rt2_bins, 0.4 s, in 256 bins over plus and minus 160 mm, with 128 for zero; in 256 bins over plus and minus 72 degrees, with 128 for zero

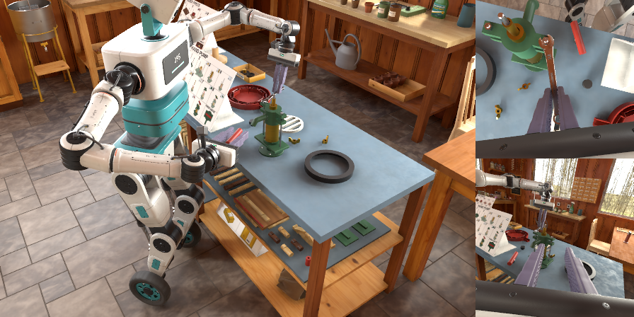R 441 -218 339, 16 98 -14, 99 -16 1, 40. L 437 338 221, -11 -25 -96, -96 28 3, 12. Base. Camera 785 -1251 1037, -26 77 -59, 95 31 -1

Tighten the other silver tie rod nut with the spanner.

0 128 128 128 128 128 128 176 133 125 128 129 127 121 255 128 128 128
